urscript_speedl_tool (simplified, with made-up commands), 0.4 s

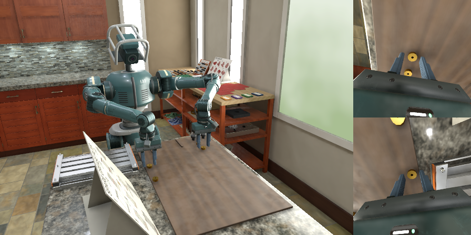R -143 577 1045, 0 100 0, -95 0 -33, 38. L 117 575 1212, -1 100 0, -94 -1 -33, 41. Base. Camera 1524, -1 33 94, 100 3 0

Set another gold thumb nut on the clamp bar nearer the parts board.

right: speedl(in_tool([0.000, -0.001, 0.025, 0.00, 0.00, 0.00]), a=5)
right: rq_move(167)
left: speedl(in_tool([0.000, 0.000, 0.023, -0.01, 0.01, 0.00]), a=5)
left: rq_move(160)
set_base([0.000, 0.000, 0.000])
